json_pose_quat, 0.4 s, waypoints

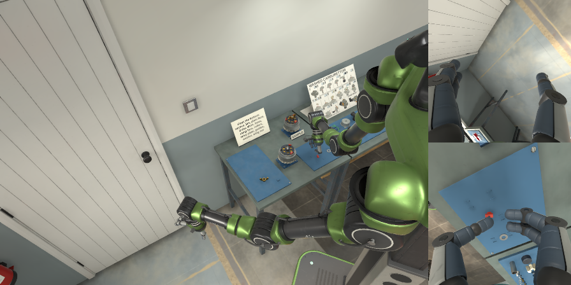R 292 -591 890, 6 -9 -99, 56 -82 10, 18, tips 0 -18 130, 12 16 130, -12 17 131. L 727 220 1018, 48 0 -88, -88 0 -48, 126, tips 0 75 145, 12 -74 147, -12 -74 147. Base. Camera 211 614 2184, 40 -58 -71, -89 -43 -15
{"right": {"position": [0.292, -0.591, 0.890], "rotation": [0.050, 0.954, 0.294, 0.015], "gripper": 0.018, "thumb": [0.000, -0.018, 0.130], "index": [0.012, 0.016, 0.130], "middle": [-0.012, 0.017, 0.131]}, "left": {"position": [0.727, 0.220, 1.018], "rotation": [0.175, -0.685, 0.685, -0.174], "gripper": 0.126, "thumb": [0.000, 0.075, 0.145], "index": [0.012, -0.074, 0.147], "middle": [-0.012, -0.074, 0.147]}, "base": [0.000, 0.000, 0.000]}

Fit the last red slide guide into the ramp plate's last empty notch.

{"right": {"position": [0.260, -0.586, 0.869], "rotation": [-0.001, 0.994, 0.110, -0.002], "thumb": [0.000, -0.017, 0.130], "middle": [-0.012, 0.018, 0.131]}}
